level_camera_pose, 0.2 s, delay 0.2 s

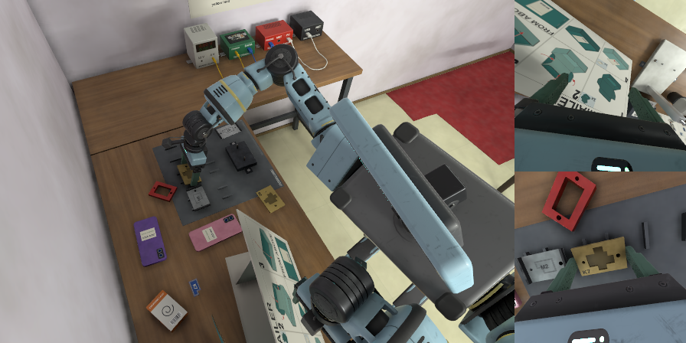R -211 964 714, -24 96 -11, -44 -1 90, 87. L 133 717 170, 0 100 0, 59 0 -81, 110. Base. Camera 984, 2 80 60, 100 -2 0
R447741429476596489456499590087 L533679292500600500559500419110 B500500500

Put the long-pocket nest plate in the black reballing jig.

R453734432477597490456499590081
